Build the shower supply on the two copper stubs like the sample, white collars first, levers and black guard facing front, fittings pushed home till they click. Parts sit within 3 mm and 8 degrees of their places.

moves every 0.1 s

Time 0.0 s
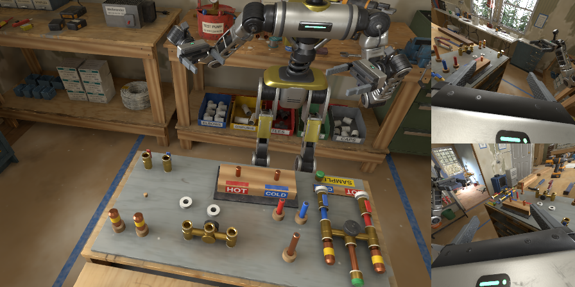C543 R497618477560519422421497439110e500651565 L598616449404513475475495597110e669666504

hold
B500500497
B500500489
B500500477
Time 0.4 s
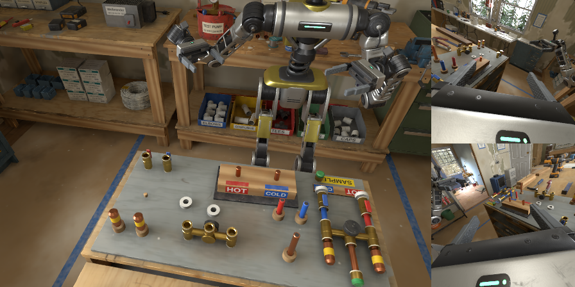C543 R496618479558519421420497440110e501651567 L596616449403513478477495597110e669666503

B500500466
R499500501 L499500500 B500500456
B500500447
B500500439
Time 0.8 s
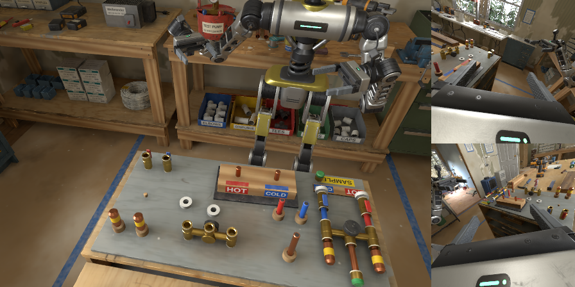C543 R488618495546519413412497453110e505651579 L583616450401513492491495599110e663666494

B500500432
B500500427
R500500501 B500500424
B500500423
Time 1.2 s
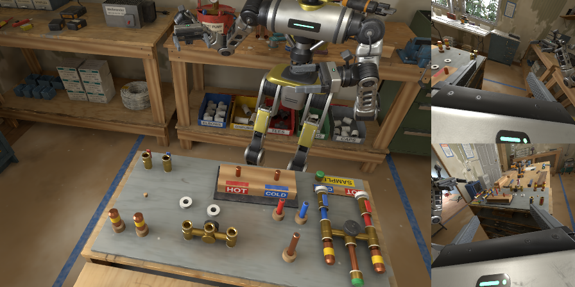C543 R481618520525519405404497474110e515651598 L563616455402513514514495599110e651666480

B500500423
B500500424
B500500428
B500500433
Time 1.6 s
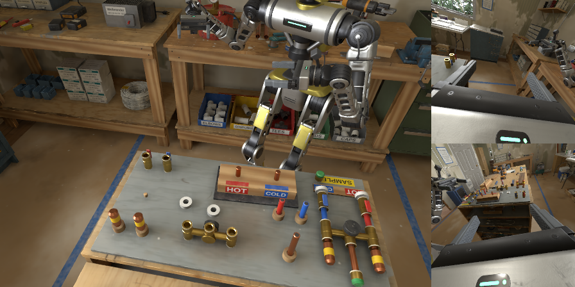C543 R479618547503519402400497496110e531651615 L544616465408513536536495593110e636666469

R500500499 L500500500 B500500440
B500500448
R500500499 B500500458
B500500468
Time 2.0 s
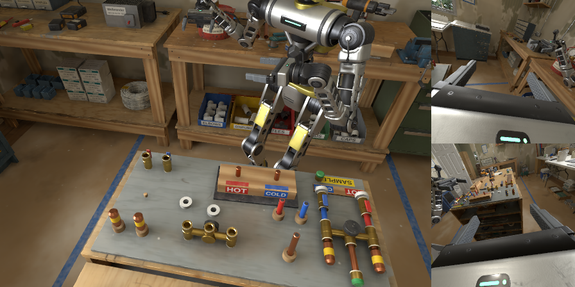C543 R481618564489519402401497511110e544652624 L534616473414513549549495587110e624666463

R500500499 B500500478
B500500489
R500500499 L501500499
B500500499
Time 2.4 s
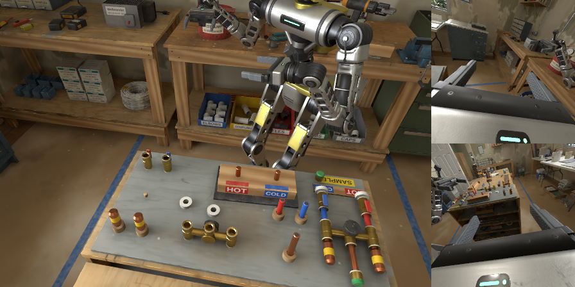C543 R482618567486519403401497514110e547652626 L532616475415513552552495586110e620666462

B500500498
B500500495
B500500494
B500500492
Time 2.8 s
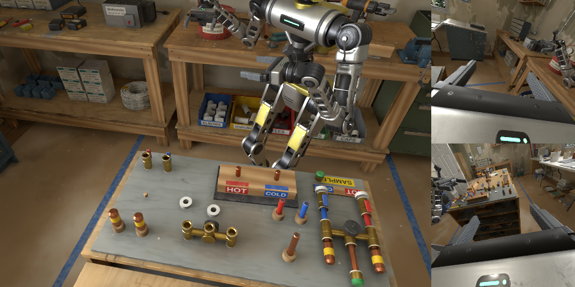C543 R482618569484519403401497515110e548652627 L531616476416513553553495585110e620666462

B500500491
B500500489
B500500488
B500500488
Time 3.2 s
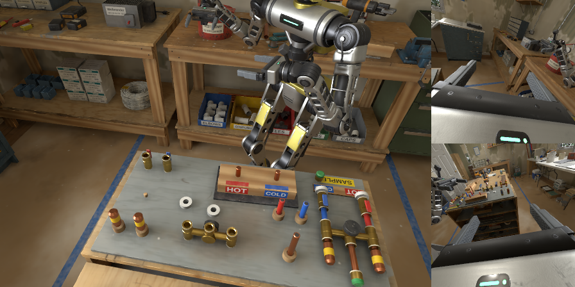C543 R483618572482519404402497518110e551652629 L529616478418513555555495583110e617666461

B500500487
B500500485
B500500484
B500500484
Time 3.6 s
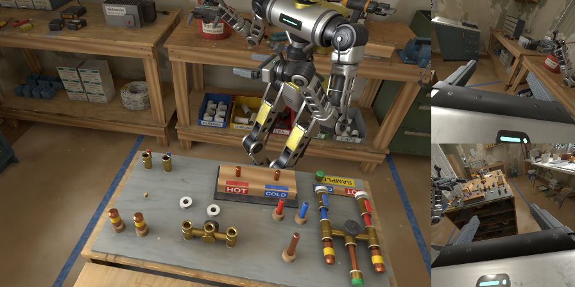C543 R485618578477519405403497523110e555652630 L526616481421513560559495580110e614666460

B500500484
B500500483
B500500483
B500500483
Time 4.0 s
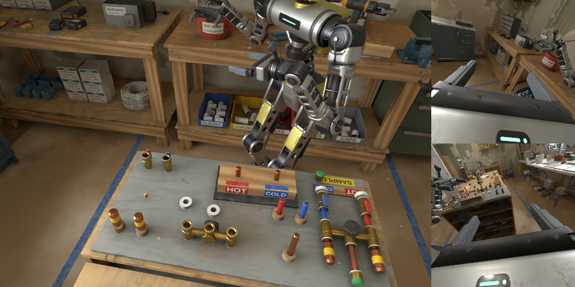C543 R487618583472519406404497528110e560652632 L523616485424513564564495577110e609666459

B500500483
B500500482
B500500482
B500500483
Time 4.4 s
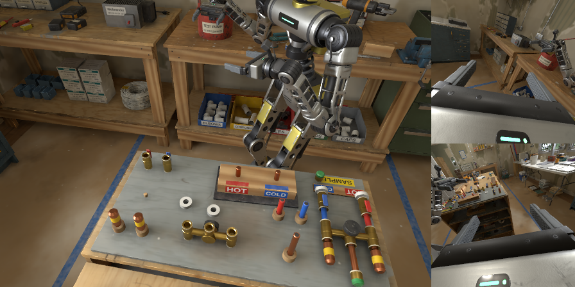C543 R489618589467519407406497533110e565652634 L520616489427513567567495574110e605666459

B500500484
B500500485
B500500485
B500500486
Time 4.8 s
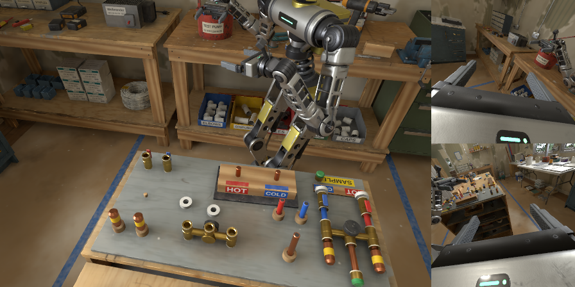C543 R492618594462519409407497538110e569652636 L518616493431513571571495570110e601666458

B500500487
B500500488
B500500489
B500500491
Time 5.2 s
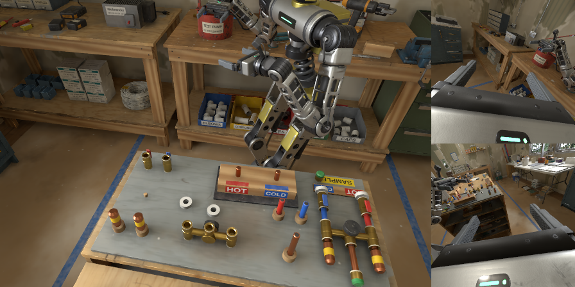C543 R494618598459519411409497541110e573652636 L516616495433513573573495568110e598666458

B500500492
B500500493
B500500495
B500500497
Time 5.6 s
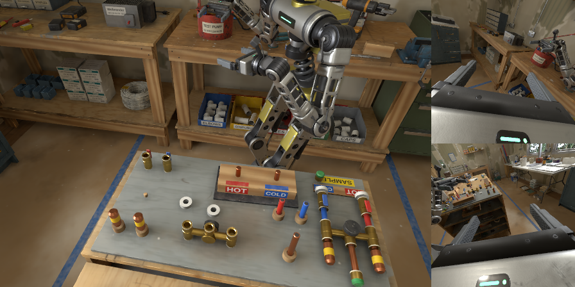C543 R495618600458519411410497543110e575652637 L515616497435513575575495566110e596666458

B500500498
hold
hold
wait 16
B501500502
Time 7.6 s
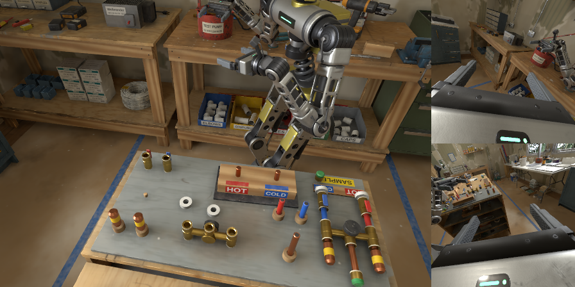C543 R495618600457519411410497543110e575652637 L515616497435513575575495566110e596666458

B503500509
B507500518
B510500527
R499500499 B513500536
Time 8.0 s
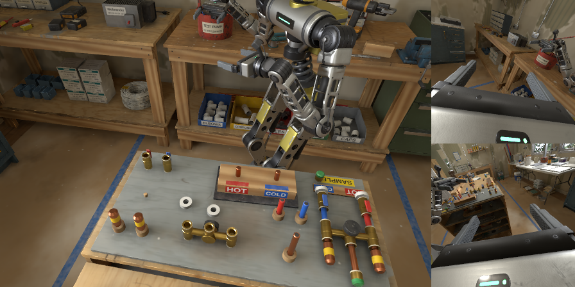C543 R490618594462519409408497538110e568652635 L515616492431513571571496570110e598666457

L500500499 B516501544
B519501551
B521501558
R500500499 B523501564
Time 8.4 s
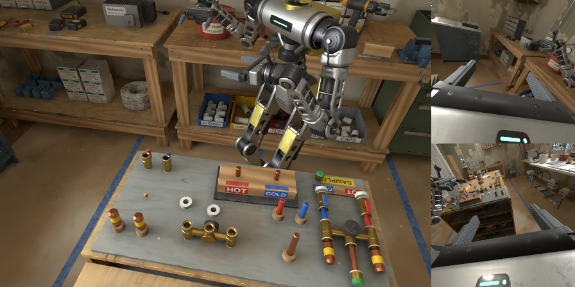C543 R476618574476519405403497524110e546652626 L516616477421513560560495580110e603666455

R500500499 B525502569
B527502573
B528502577
B529502579
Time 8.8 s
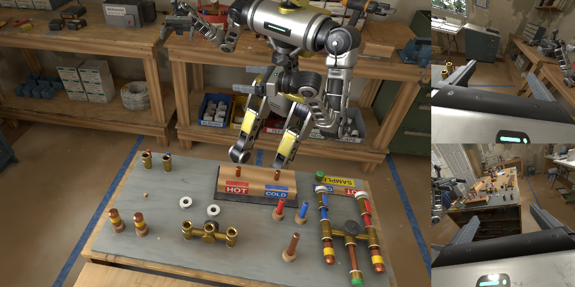C543 R459618536501519402400498499110e518652608 L523616453408513538538495592110e611666454

R500500500 L501500500 B529502580
B529502581
B529503581
B529502579
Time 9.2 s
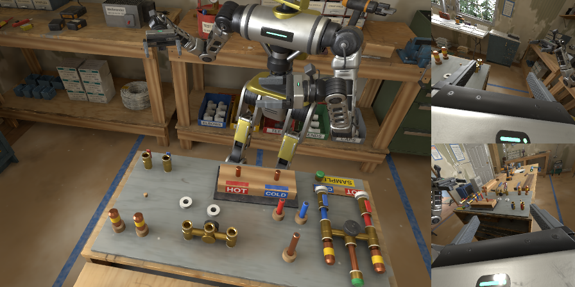C543 R453618497525519405403498474110e492652581 L535616432402513515514495599110e621666454

B528502575
B526502571
B524502567
L500500500 B522501562
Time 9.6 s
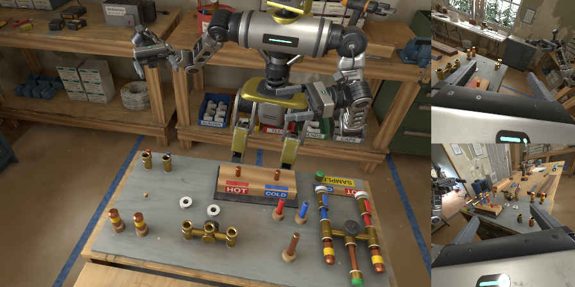C543 R456618462545519413411498454110e476652552 L550616416401513493493495600110e629666457

B520501556
B518501549
R500500501 B515501541
B512500533
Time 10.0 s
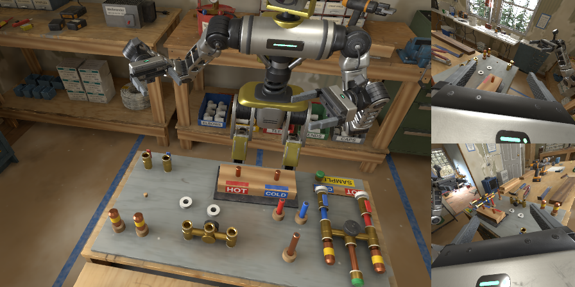C543 R462619440557519420419497442110e468652530 L561617408403513479479495598110e634666459

B509500524
R499500501 B505500515
L499500500 B502500506
R500499502
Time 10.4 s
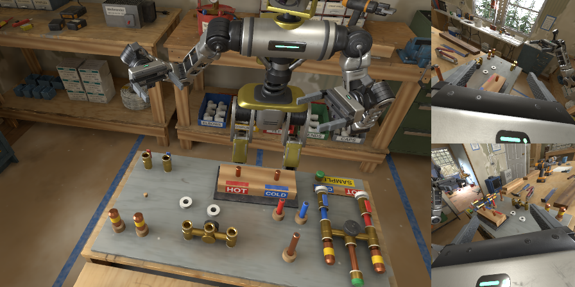C543 R464618434560519422421497439110e466652522 L564617406404513476475496597110e636666460

hold
R500500500
hold
hold
R504500496501498498460 L504501494501497497500
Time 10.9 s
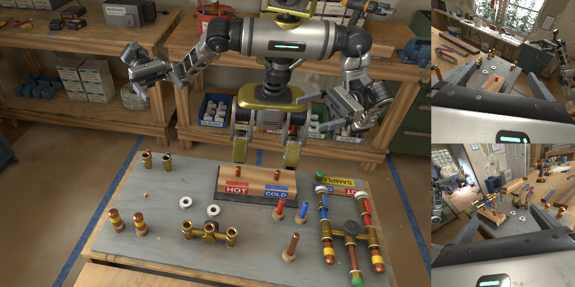C543 R464618435560519422421497439110e467652523 L564617406404513476475495597110e635666460

R509501490503496496460 L510502487502492493500
R516502479506493494460 L519503476504485488500
R524502471509489491480 L527504466506480484500
R532501465511487490500 L532505460509477482500
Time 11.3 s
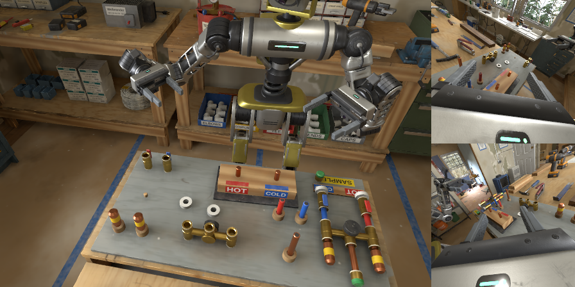C543 R469619428567519429427507433070e460649518 L570617398412527462459496591110e642661452

R538499463513485491500 L535505459511475481500e514474461
R542497464515485493500 L536504460513474482500e509471460
R543497467516486496500 L535504462514474484500e514465462
R539497474514488499500 L532503467513477487500e520462469
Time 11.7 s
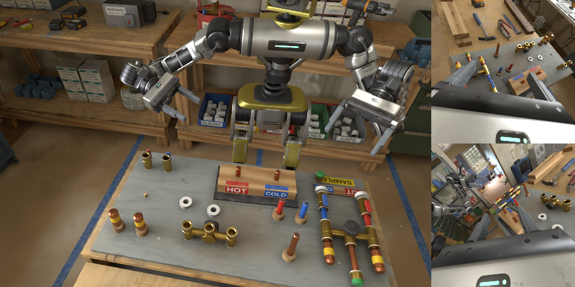C543 R488618411585524453448533422060e444637501 L587620378446559440424497565110e648648435

R534497480512490500500 L528502473512481490500e520462476
R532498483512492501500 L525502476512482492500e516463480
R533499484512493503500e497489456 L524502477513482493500e512464482
R535499485513493505500e506498450 L525502476514482494500e507464482
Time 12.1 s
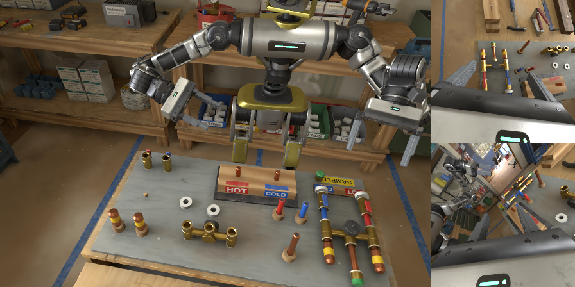C543 R503618403590533470457547423060e438628484 L599621367473577442409498540110e655631426

R538501485514493508500 L525502475515481494500e504464483
R542506484516494513500 L527502474516480495500e501462483
R544511484517496518500 L527501476516480496500e499463485
R539520483517502526500 L521501481513484498500e498470489
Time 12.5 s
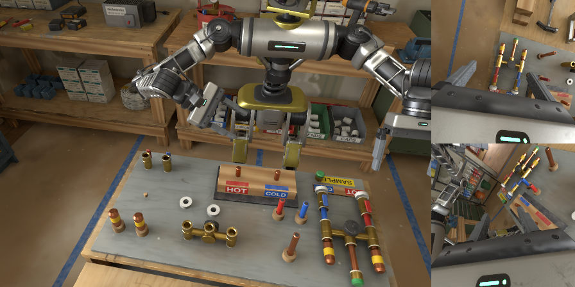C543 R521620396583554489454557432060e446626458 L610622356495590458401500511110e656615418

R527527481515509531500 L513500488508490499500e498482494
R507531479511518533500 Le499491497
R486531478505524532500 L501500499500499500500
R467526478500529529500
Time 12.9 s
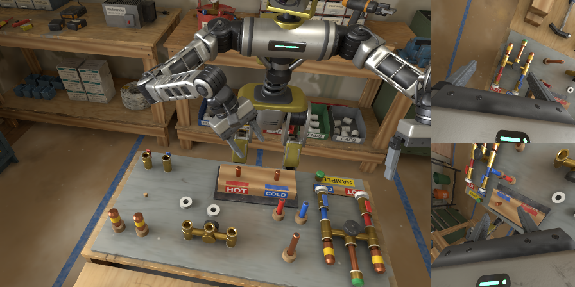C543 R525634387545588486418536456060e455616441 L614622353499593464400500502110e655610417

R456520478497531525500 L499500500500500500500
R453513480494529520500
R457507485494524515500
R468502491495517510500
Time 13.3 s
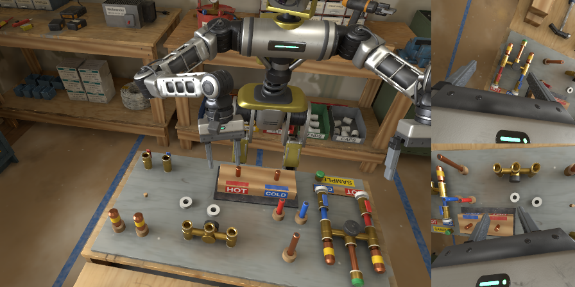C543 R506640379507595469400505494060e453612441 L614622353500593464400500502110e655610417

R480500495497510505500
R491500498498505502500
hold
hold
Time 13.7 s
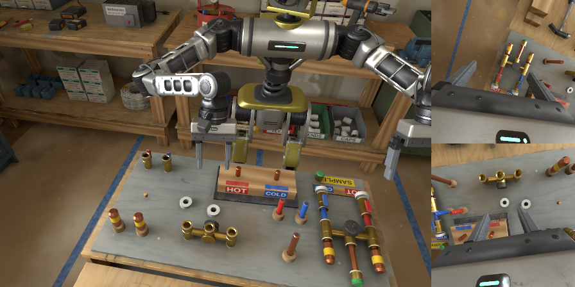C543 R501640377499594465400500505060e451612442 L614622353499593464400500502110e655610417

R500506499
R500514497
R500526495
R501536494
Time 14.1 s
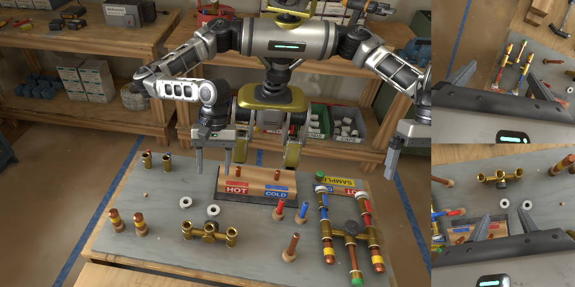C543 R501644376499594465400500504060e452614443 L614622353499593464400500502110e655610417

R500543493
R500546492
R500545492
R500540493
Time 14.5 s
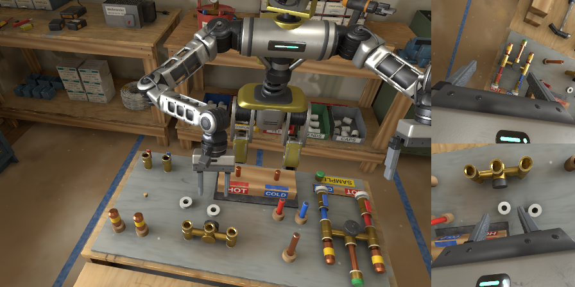C543 R501666373499594466400500504060e453622445 L614622353499593464400500502110e655610417

R499529495
R500517497
R500508499
hold
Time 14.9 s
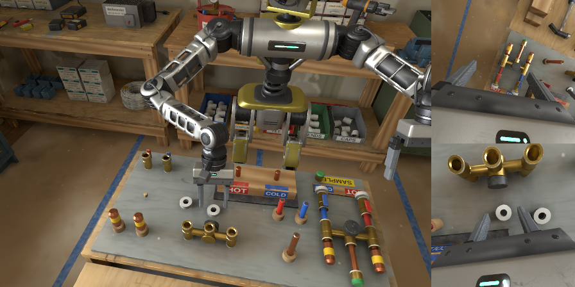C543 R501674371499594466400500504060e455626445 L614622353499593464400500502110e655610417

hold
hold
R500506499
R500512498
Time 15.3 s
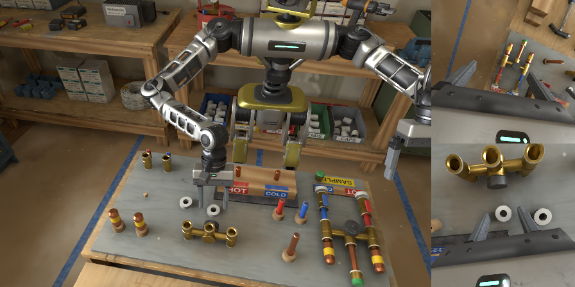C543 R501676371499594465400500504060e455626445 L614622353499593464400500502110e655610417

R501515498
R501513498
R500507498
R500502499
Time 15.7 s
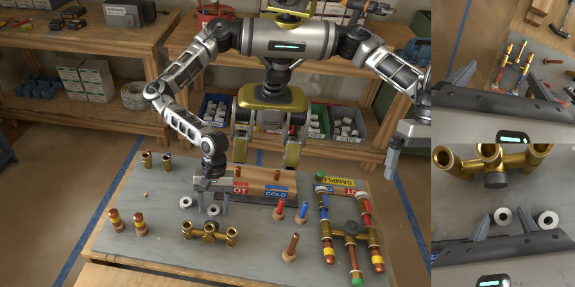C543 R501681370499594466400500504060e456628445 L614622353499593464400500502110e655610417

hold
hold
R500500500500500500460
R500500500500500500460
R500500500500500500460
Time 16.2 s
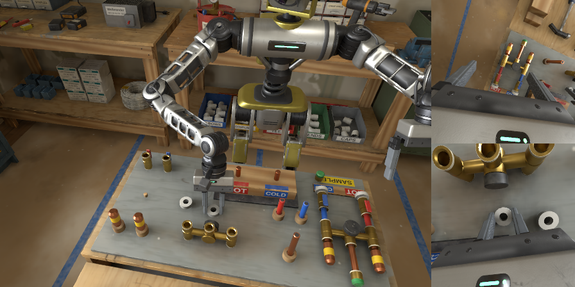C543 R501681370499594465400500504035e456628445 L614622353499593464400500502110e655610417

R500500500500500500490
R500500500500500500490
R500500500500500500490
R500496500
R500490500
R503480501500499500500
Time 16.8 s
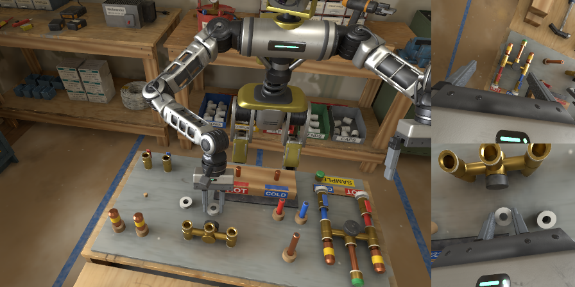C543 R501678370499594465400500504035e456627445 L614622353499593464400500502110e655610417

R508468504501497500500
R519465509501495500500
R531471514500492501500
R540478518500489500500
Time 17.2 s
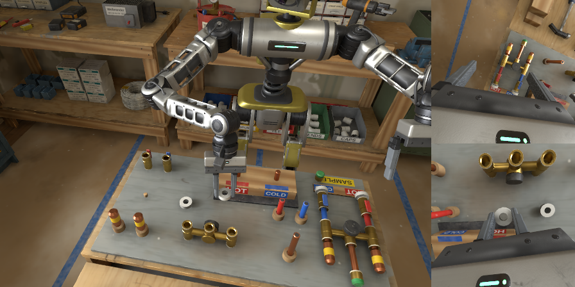C543 R511664375502594466400500494034e457623442 L614622353499593464400500502110e655610417

R544482520500488500500
R545483520500488500490
R545484520501488500490
R545485520501488500490
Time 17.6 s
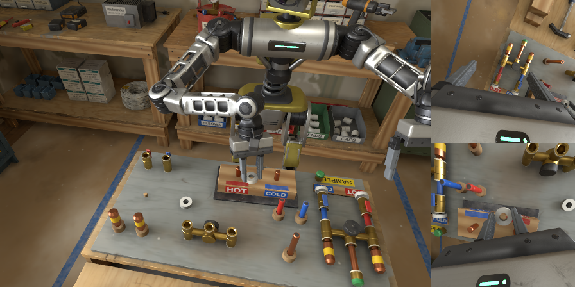C543 R531657384508594467403500476034e463622436 L614622353500593464400500502110e655610417

R545485520500488500500
R543489520500488500500
R538497518500490500500
R527506513500493499500
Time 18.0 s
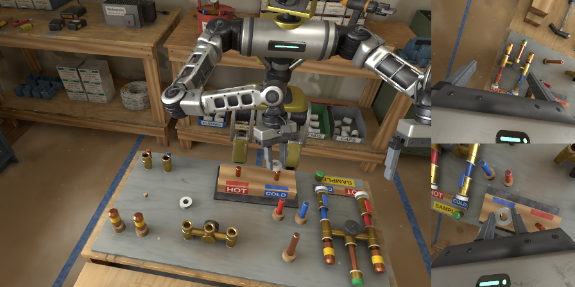C543 R547653391512594468408499462034e474622429 L614622353500593464400500502110e655610417

R513512506500496499500
R503511501
R500506499
hold
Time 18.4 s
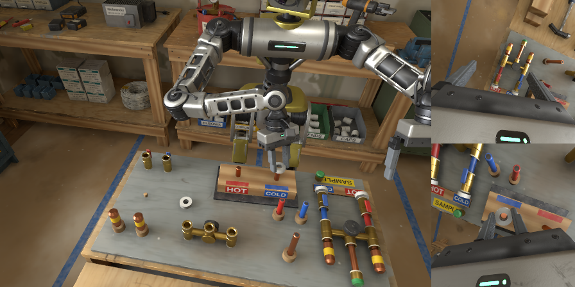C543 R550657393514594469409500459034e476624429 L614622353499593464400500502110e655610417

R500500500
hold
R500501500
R500505501
R500510501
R500513500
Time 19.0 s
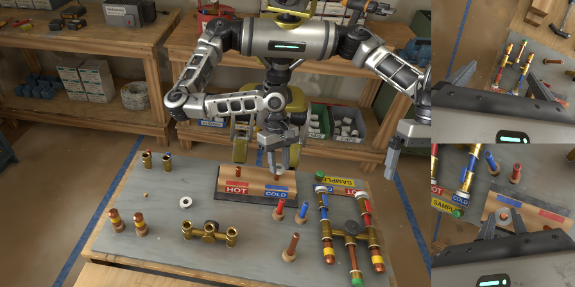C543 R550659393514594469409500459034e475625430 L614622353499593464400500502110e655610417

R500516500
R500518500
R499517500
R500513500
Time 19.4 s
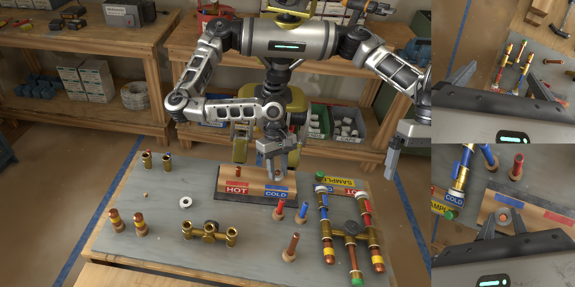C543 R550667393514594469409500458034e475628431 L614622353499593464400500502110e655610417

R500508500
hold
hold
R500501500500500500526
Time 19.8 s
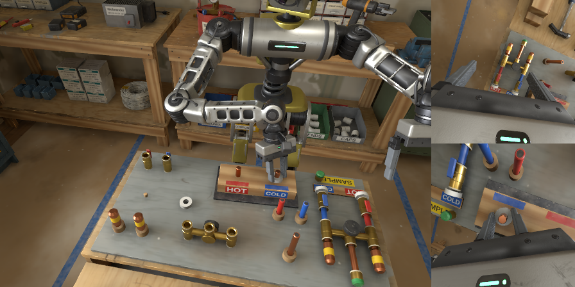C543 R550669393514594469409500459034e475629432 L614622353499593464400500502110e655610417

hold
hold
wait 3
R500499500
R499493501
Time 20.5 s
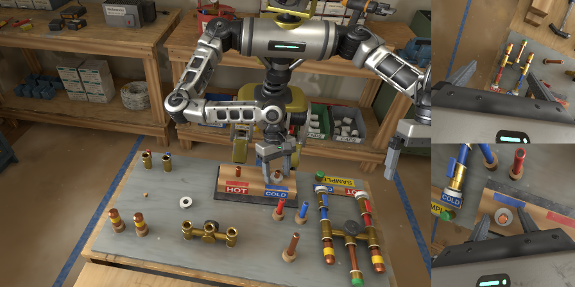C543 R550669393514594469409500459060e475629432 L614622353499593464400500502110e655610417

R498486502
R493475503500501500500
R486466503500503500500
R473469500500507500500
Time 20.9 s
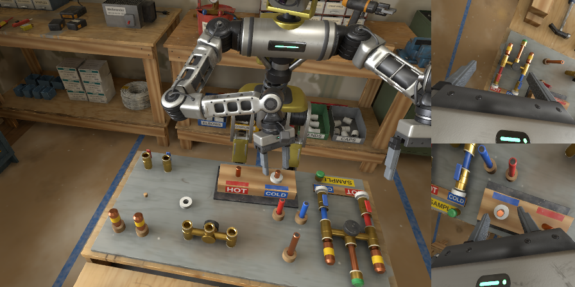C543 R547658394514594468408500460060e472625431 L614622353499593464400500502110e655610417

R460479496501511500500
R453491492501513500500
R450501490500513500500
R450505489500513500500
